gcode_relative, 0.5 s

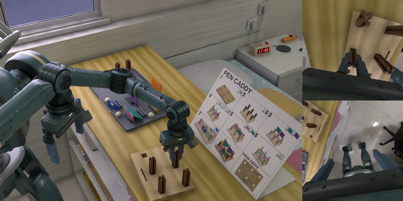R 350 -28 332, 0 0 -100, 0 -100 0, 110. L 566 277 70, 1 0 -100, -74 -67 -1, 20. Base. Camera 799 -563 980, -29 74 -60, 93 37 1

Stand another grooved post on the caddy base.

T2 G91 G1 X1.1 Y0.2 Z13.1 A0.1 B0.0 C-0.4 S33.8
